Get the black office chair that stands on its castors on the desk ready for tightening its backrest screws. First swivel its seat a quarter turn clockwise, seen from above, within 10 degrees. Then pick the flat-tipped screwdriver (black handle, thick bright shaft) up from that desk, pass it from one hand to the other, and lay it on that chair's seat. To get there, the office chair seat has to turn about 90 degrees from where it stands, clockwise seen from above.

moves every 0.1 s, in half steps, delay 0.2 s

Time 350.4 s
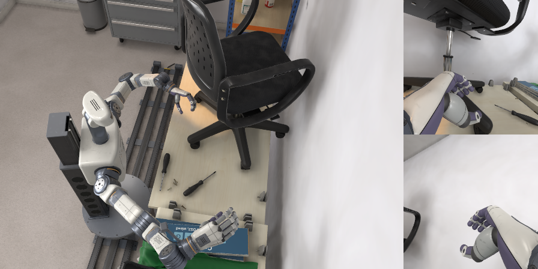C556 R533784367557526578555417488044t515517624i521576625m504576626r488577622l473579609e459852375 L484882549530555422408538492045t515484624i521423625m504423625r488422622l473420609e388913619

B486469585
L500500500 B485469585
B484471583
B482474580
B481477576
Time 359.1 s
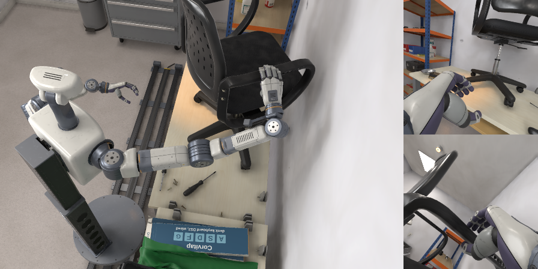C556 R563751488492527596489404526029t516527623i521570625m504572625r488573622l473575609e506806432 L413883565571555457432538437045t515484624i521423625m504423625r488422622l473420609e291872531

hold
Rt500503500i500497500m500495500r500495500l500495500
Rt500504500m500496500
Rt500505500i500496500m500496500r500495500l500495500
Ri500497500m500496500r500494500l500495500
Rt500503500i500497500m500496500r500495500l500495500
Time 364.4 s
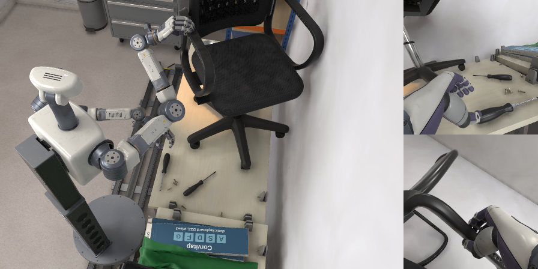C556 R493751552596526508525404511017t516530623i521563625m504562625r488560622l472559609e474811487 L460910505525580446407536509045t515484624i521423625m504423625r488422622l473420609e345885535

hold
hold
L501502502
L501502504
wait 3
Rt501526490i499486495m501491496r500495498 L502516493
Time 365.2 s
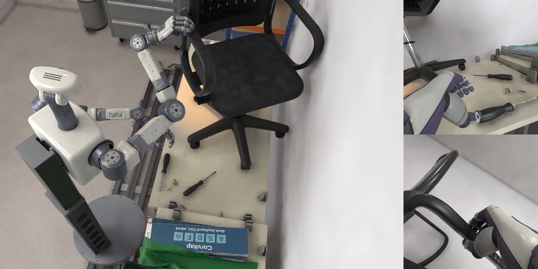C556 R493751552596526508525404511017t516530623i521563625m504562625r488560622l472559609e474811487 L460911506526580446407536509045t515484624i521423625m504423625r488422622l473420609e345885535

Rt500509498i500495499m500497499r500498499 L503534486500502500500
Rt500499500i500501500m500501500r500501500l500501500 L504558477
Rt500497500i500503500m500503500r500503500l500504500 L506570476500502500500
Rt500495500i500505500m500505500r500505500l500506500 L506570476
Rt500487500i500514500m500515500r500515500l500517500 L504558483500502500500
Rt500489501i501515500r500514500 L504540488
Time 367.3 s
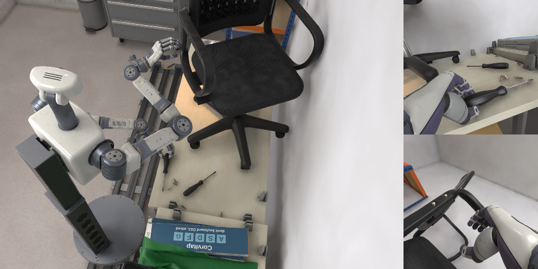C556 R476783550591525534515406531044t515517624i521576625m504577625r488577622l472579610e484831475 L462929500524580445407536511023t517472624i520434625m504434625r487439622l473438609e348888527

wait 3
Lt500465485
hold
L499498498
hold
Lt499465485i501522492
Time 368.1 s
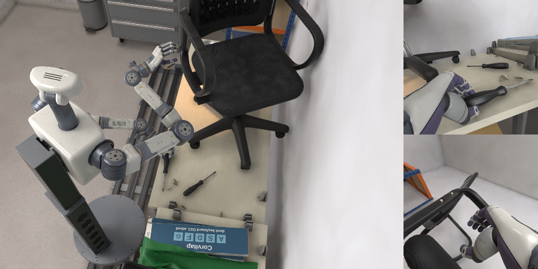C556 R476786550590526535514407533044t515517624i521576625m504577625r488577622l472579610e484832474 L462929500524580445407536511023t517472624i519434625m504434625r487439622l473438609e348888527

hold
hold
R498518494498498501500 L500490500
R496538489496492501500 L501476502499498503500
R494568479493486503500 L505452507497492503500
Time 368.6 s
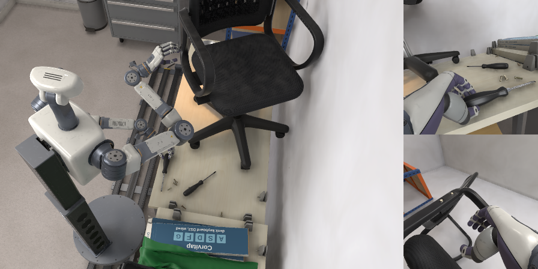C556 R476786550590526535514407533044t515517624i521576625m504577625r488577622l472579610e484833474 L461929499524580445407536511023t516473624i522435626m504434625r487439622l473438609e347888527

R496588472490482502500e524552440 L507436512494486507500
R495606463487480505500e529560423 L513424523491478510500
R495612459488478507500e527558413 L517420534488470513500
R496614455488478509500e524558405 L526424546484464515500
R499612451488480509500e519550403 L529432553482462515500
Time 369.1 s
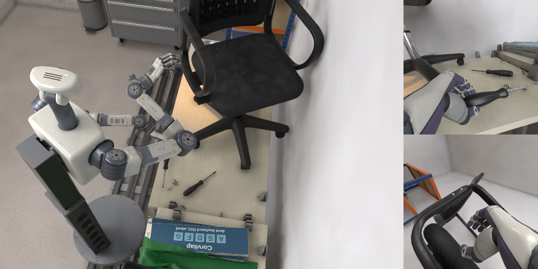C556 R474805544584531545511410541044t515517624i521576625m504577625r488577622l472579610e489845459 L463916502526579444405531500023t515473624i522435626m504434625r487439622l473438609e346887531

R501612451489482511500e516544400 L534440562482462515500
R504610449490484512500e514538396 L536444568484464515500e531490510
R509610450491484516500e510530391 L537450571484464515500e534482523
R511612451492486518500e509522388 L540454573484462515500e537474535
R519610454494486517500e506510391 L541458574485462516500e540468538
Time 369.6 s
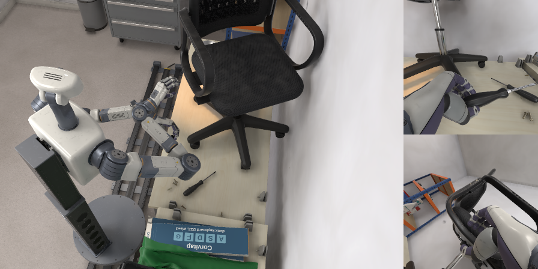C556 R474831533573541554511414551044t515517624i521576625m504577625r488577622l472579610e493855435 L471900516534575443407518468023t515473624i522435626m504434625r487439622l473438609e352885533

R526608460496488518500e504502396 L541460574485462516500e543464540
R538608475497488520500e502496408 L541462576483462517500e544462537
R548604491498490522500e500492427 L541464576484462515500e548464527
R557596510498490524500e501490452 L541466576484464515500
R559582525500492523500e500494478 L539470569486466514500
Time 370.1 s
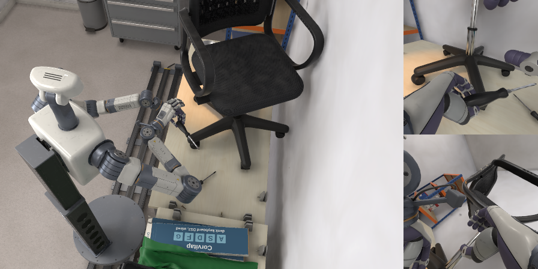C556 R479858525560554559518419555044t515517624i521576625m504577625r488577622l472579610e494856412 L481891534541573445420500439023t515473624i522435626m504434625r487439622l473438609e362877541

R552560530501494519500 L530476557489474511500
R538540526500496513500 L521482539492480507500
R519518516500498506500 L510490522
hold
R500498500
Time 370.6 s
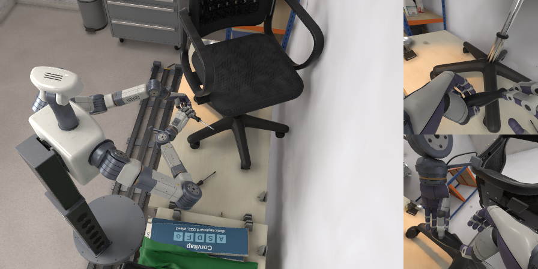C556 R491874530547562562527422557044t515517624i521576625m504577625r488577622l472579610e494856409 L489885548547572448437486424023t515473624i522435626m504434625r487439622l473438609e371871543

hold
hold
R504508509501500502500
R505516519503502503500
R510528533504504505500
R515536539504504505500
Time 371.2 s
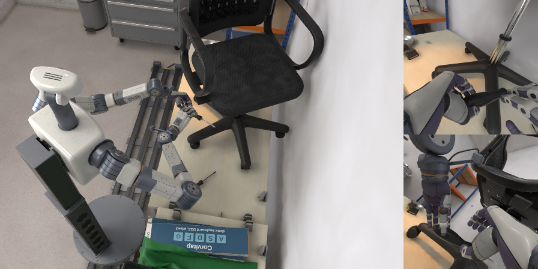C556 R491875531547562563528422556044t515517624i521576625m504577625r488577622l472579610e493857410 L489885548547572449437486424023t515473624i522435626m504434625r487439622l473438609e371871543

R519538540503504503500
R519532533503502501500e492512529
R515522524
R512514515
R505508507
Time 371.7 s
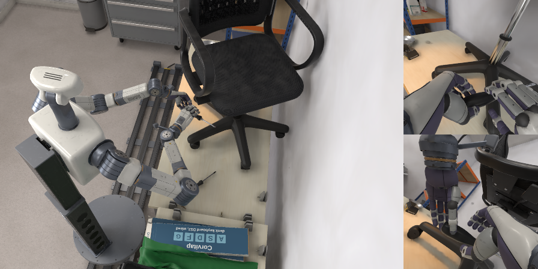C556 R495883540547562563532422553044t515517624i521576625m504577625r488577622l472579610e491861418 L489885548547572449437486424023t515473624i522435626m504434625r487439622l473438609e371871543

hold
hold
R500500500t500511501i500489500m500488500r500488500l500490500
Ri500488500
Rt500511500i500488500m500487499r500487500l501490499
Rt500512500i500489500m500494500l501489499
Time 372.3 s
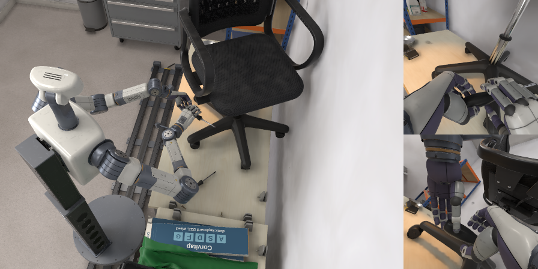C556 R496884541547562563532422553035t515521624i521571625m504571626r487571622l472574610e490861418 L489885548547572449437486424023t515473624i522435626m504434625r487439622l473438609e371871543

Rt500499500i500501500m500495500r500494500l500494500
Rt500508498i500496499m500499500l500495500
Rt502522492i499489496m501495497l500498500
Rt504536485i499482494m501493496r500495498
Rt504538483i499481492m501491495r501494498
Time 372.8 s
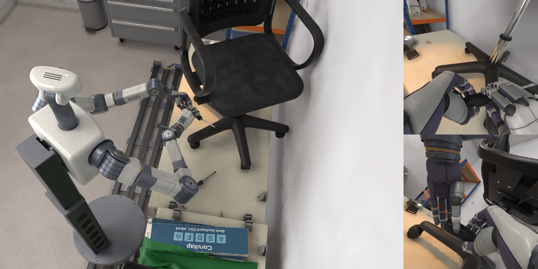C556 R496884541547562563532422553023t515526625i521565626m504563626r487561622l472562609e490861418 L489885548547572449437486423023t515473624i522435626m504434625r487439622l473438609e371871543

Rt504538483i499479492m500489496l500498500
R500498500501500502500r501494498
hold
Rl501498500
Lm500512495r501506498
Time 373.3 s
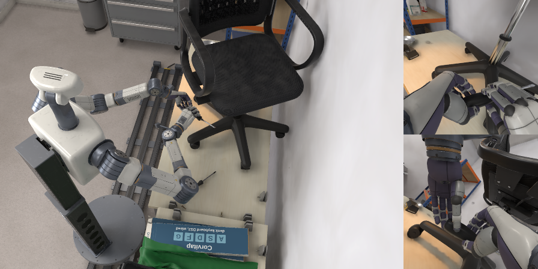C556 R496884541547562563532422553020t515528624i520564625m504562625r488560622l472561609e490861418 L489884548547572449437486424023t515473624i522435626m504434625r487439622l473438609e371871543

hold
hold
Lt501466486
R500496500
Rl500498499
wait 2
Lt501473491i498517494m500509497r501504499
Lt500491498i499506499m500503499r500501500
Lt500501500i500499500m500499500r500499500l500499500
Lt500503500i501497500m500497500r500497500l500496500
Lt500505500i501495500m500495500r500495500l500494500
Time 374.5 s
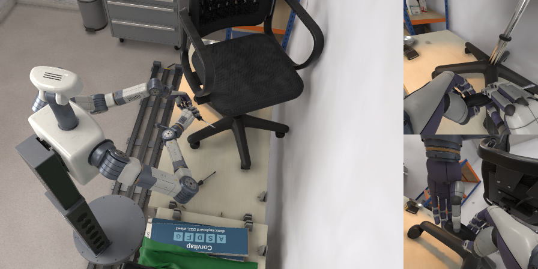C556 R496884541546562563532422554020t515528625i520564625m504562625r488560622l473560609e491861418 L489884548547572448437486424025t516474624i522434626m504433625r487439622l473438609e371871543

Lt499506500i500494500m500493500r500490500l500488500
Lt499504500i499495499m500494500r500491500
R500502500 L500500500i499498499m500499500
L498498501t500504500i499495500m500497500r500492500l500493500
Rt501537484i500477492 L494492507t500506500i499494500m500496500r500492500l500493500
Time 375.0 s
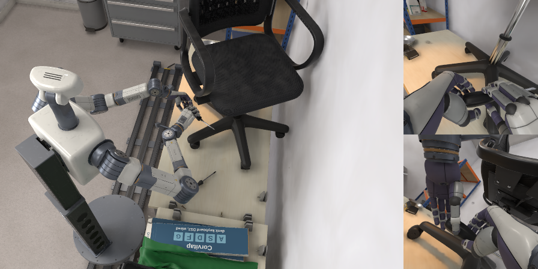C556 R496884541546562563532422553020t517529624i520565626m504562625r488559622l473558609e490861418 L489885548547572449437486424038t515480624i522427625m504425625r487429622l473426610e371871543

R501498497 L488482513m500495500e488488524
R511492489501500504500 L479470523e479478540
R528484477504498511500 L468462529502500499500e471478543
R550474456508496521500 L454462537507500495500
R569464438511494528500 L439470538512500491500
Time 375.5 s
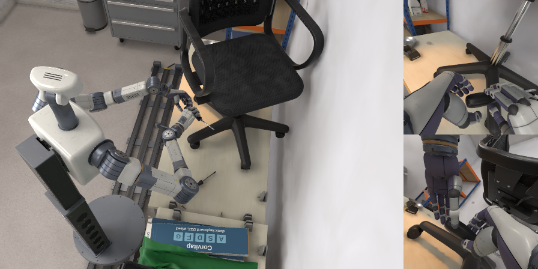C556 R497883540545562564533422553020t517529624i521565626m504562625r488559622l473558609e491860416 L486881551547572449437487423049t515485624i521421625m504421625r487420622l473419610e368868548

R581456425512494532500e525432407 L426482536516500485500
R588452422513492534500t500536484i500477491e521424407 L421490534519500482500
R590452421513492536500e513422410 L432498530518500485500
R590454421511492536500 L451498523513500489500
R590454421511494534500 L476500509
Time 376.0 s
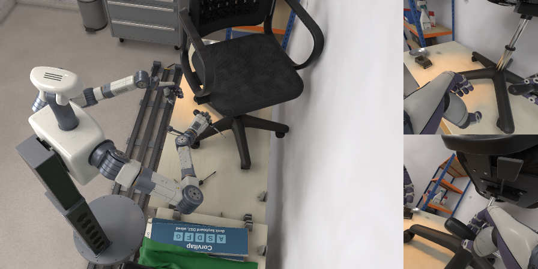C556 R514874525527565571549427548020t517528624i522565626m504562625r488559622l473559609e496845395 L471876560554572457437502423049t515485624i521421625m504421625r487420622l473418610e350871552

R592454421513494534500 L491500504
R589452424511492530500
R584452428510492526500
R585448430508492521500
R582446429508492516500
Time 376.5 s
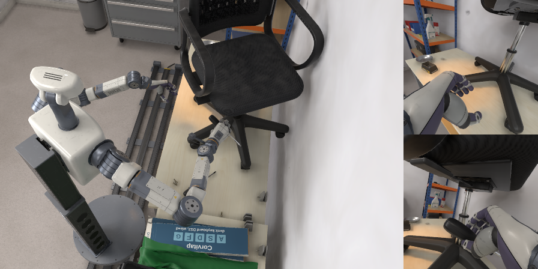C556 R534863507504562578564438545020t517528624i523564626m504562625r488559622l473559609e494834380 L466876562557572460437507423049t515485624i521421625m504421625r487420622l473418610e346872552

R586440427507490514500
R585438430507490514500
R584434432507490512500t499537484l501499500
R580430436505490509500
R580426440504490505500
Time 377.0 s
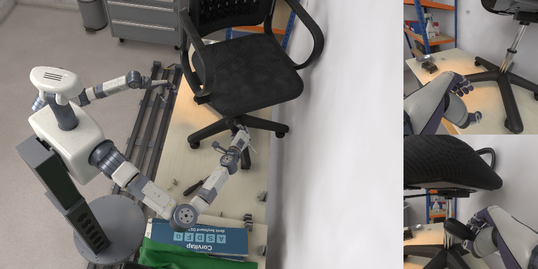C556 R553850490490557582569445547020t517528624i523564626m504562625r488559622l473559609e491836376 L466876562557572460437507423049t515485624i521421625m504421625r487420622l473418610e346872552

R577420443503490503500
R573416451503490501500
R569410457501490497500
R561404469499488496500
R551396481497488493500
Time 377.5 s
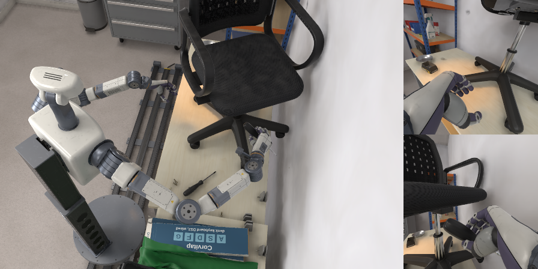C556 R571832476481554582567446551020t516528625i523564626m504562625r488560622l474560609e497831385 L466876562557572460437507423049t515485624i521421625m504421625r487420622l473418610e346872552

R535388502496488491500
R519386523495488487500
R498390546494488485500
R483398562491486482500
R468412578490486480500
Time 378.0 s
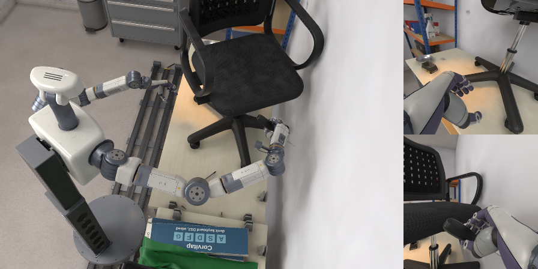C556 R581807475477558578557443559020t516528625i523564626m504562625r488560622l474560609e506818405 L466876562557572460437507423049t515485624i521421625m504421625r487420622l473418610e346872552

R458424588489486476500 L500500500
R449440596486488475500
R444450600486488473500
R441460605485486471500
R440470608484486470500
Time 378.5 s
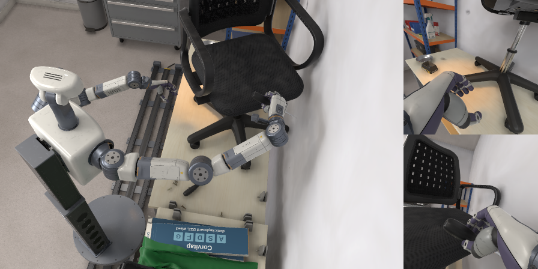C556 R572790495480569570539441570020t516528625i523564626m504562625r488560622l474560609e507807418 L466876562557572460437507423049t515485624i521421625m504421625r487420622l473418610e346872552

R441482610485486471500
R441494610484488474500
R445508610487490477500
R452518606489494483500
R464530592494496489500
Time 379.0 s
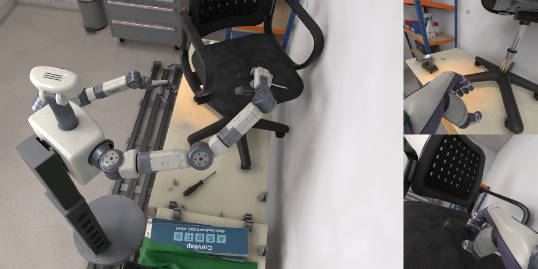C556 R558785520490581558518444581020t516528625i523564626m504562625r488560622l474560609e506801432 L466876562557572460437507423049t515485624i521421625m504421625r487420622l473418610e346872552

R472536574
R483540547499500498500
R492536524
R498526507
R500518500
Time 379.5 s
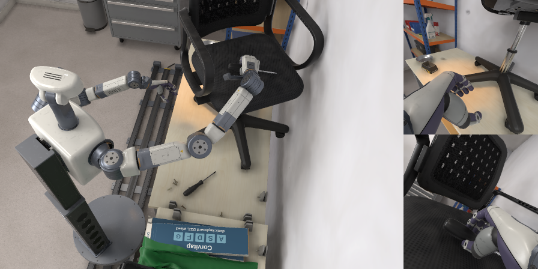C556 R551793538494584554512447584020t516528625i523564626m504562625r488560622l474560609e505804440 L466876562557572460437507423049t515485624i521421625m504421625r487420622l473418610e346872552

hold
hold
hold
hold
Rt500522493i498487496m501494498r500497499l500499500
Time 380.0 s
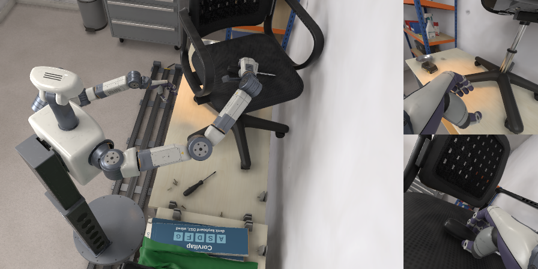C556 R551796539494584554512447584020t516528625i523564626m504562625r488560622l474560609e505806439 L466876562557572460437507423049t515485624i521421625m504421625r487420622l473418610e346872552

Rt500502500i500499500m500499500r500499500l500499500
Rt500498500i500502500m500502500r500502500l500502500
Rt500497500i501504500m499504500r500504500l500503500
Rt499493499i500509499m500509499r500510500l500510500
Rt499489499i499513499m500512500r500514500l499515500
Rt499489499i498508500m500509500r500512500l499513500
Ri498503500l499509500
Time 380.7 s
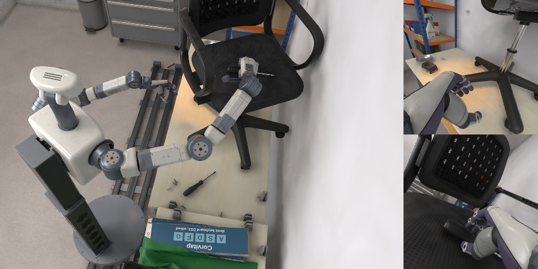C556 R551796539494584554512446584034t516522624i523573625m504571625r488569622l474569609e505806439 L466876562557572460437507423049t515485624i521421625m504421625r487420622l473418610e346872552

Rt499493500
hold
Rt499494501
R502502499
R502500499
R502498499
R502494499t499486500i500508500m500509500r500509499l500509500
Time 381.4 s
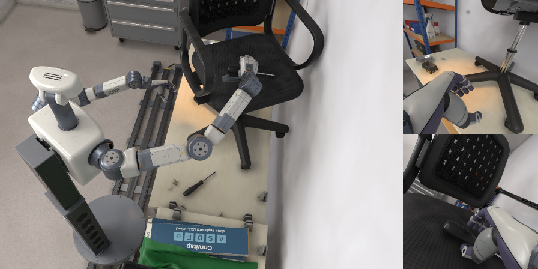C556 R551795539494584555512446584043t515517624i521576625m504575625r488576622l473577609e505806439 L466876562557572460437507423049t515485624i521421625m504421625r487420622l473418610e346872552

R502484499t499485500
R500470496t499486500
R498450490
R495430481t501503500
R490418467500498500500t501508500
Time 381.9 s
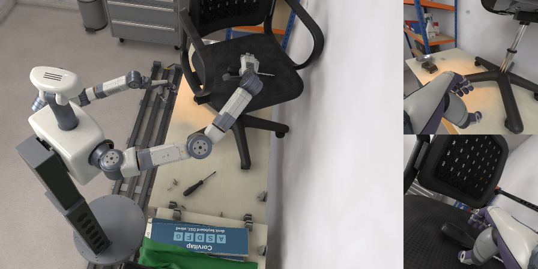C556 R552791538494584554512447584067t514502624i521583625m504584625r488585621l473586609e504802440 L466876562557572460437507423049t515485624i521421625m504421625r487420622l473418610e346872552

R485414450500496500500
R480416429500496500500
R477424415500496500500
R472436408500496500500
R473448416500496500500
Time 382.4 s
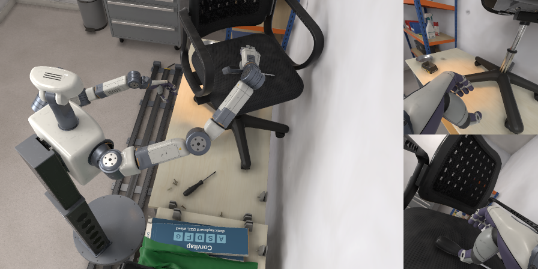C556 R548773527493584554510447584060t515508624i521584625m504584625r488585621l473587609e504793434 L466876562557572460437507423049t515485624i521421625m504421625r487420622l473418610e346872552

R478462436
R486476458
R493490481500498500500
hold
hold
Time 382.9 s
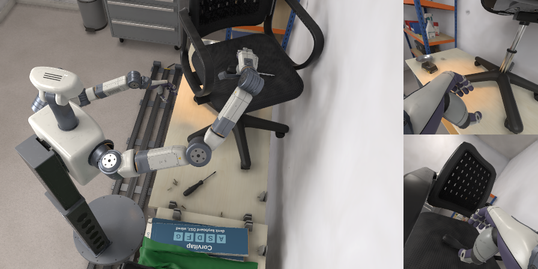C556 R543762511492584554509446584060t515509624i521584625m504584625r488585621l473587609e505792425 L466876562557572460437507423049t515485624i521421625m504421625r487420622l473418610e346872552

hold
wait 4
R500502500
hold
hold
hold
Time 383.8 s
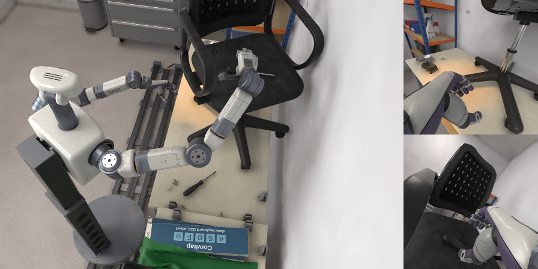C556 R543763511492584554508446584060t515509624i521584625m504584625r488585621l473587609e505792425 L466876562557572460437507423049t515485624i521421625m504421625r487420622l473418610e346872552

hold
hold
hold
hold
hold
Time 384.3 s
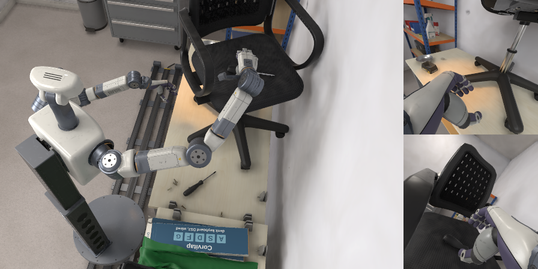C556 R543763511492584554508446584060t515509624i521584625m504584625r488585621l473587609e505792425 L466876562557572460437507423049t515485624i521421625m504421625r487420622l473418610e346872552

hold
hold
hold
hold
hold
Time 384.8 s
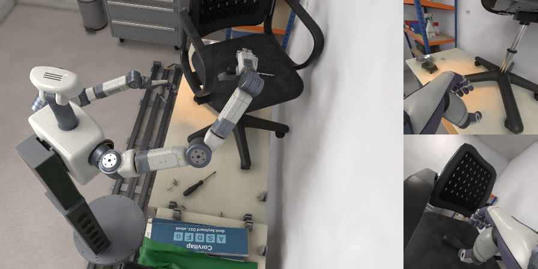C556 R543763511492584554508446584060t515509624i521584625m504584625r488585621l473587609e505792425 L466876562557572460437507423049t515485624i521421625m504421625r487420622l473418610e346872552

done
